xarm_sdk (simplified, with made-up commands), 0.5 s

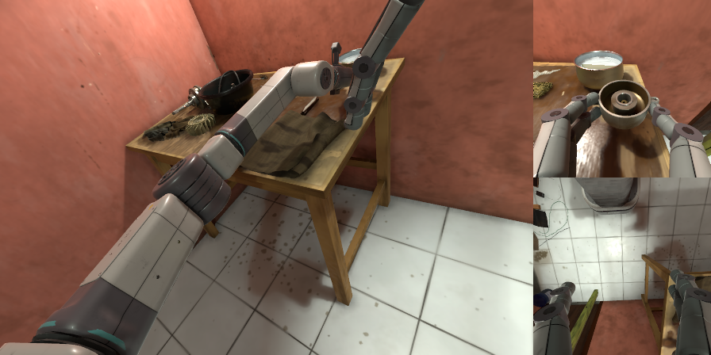R 561 68 252, 0 0 -100, 0 100 0, 126, tips 0 -75 146, 12 74 147, -12 74 147. L 1065 343 66, 92 -5 -40, -6 -100 -1, 67, tips 0 45 150, 12 -40 150, -12 -37 151. Camera 351 60 374, 51 60 -62, 54 -78 -31
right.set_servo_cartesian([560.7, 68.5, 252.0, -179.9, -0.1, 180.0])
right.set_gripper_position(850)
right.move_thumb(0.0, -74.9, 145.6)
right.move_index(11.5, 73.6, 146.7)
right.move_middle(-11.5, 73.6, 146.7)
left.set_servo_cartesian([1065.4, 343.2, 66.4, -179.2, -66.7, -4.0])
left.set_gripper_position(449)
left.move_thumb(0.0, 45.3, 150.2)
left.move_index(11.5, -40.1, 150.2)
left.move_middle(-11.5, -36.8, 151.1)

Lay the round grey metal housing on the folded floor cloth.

right.set_servo_cartesian([560.8, 68.6, 251.5, -179.9, -0.1, 180.0])
left.set_servo_cartesian([965.6, 376.4, 88.8, -179.3, -66.8, -4.8])
left.set_gripper_position(348)
left.move_thumb(0.0, 29.1, 149.8)
left.move_index(11.5, -29.7, 149.4)
left.move_middle(-11.5, -22.2, 149.5)
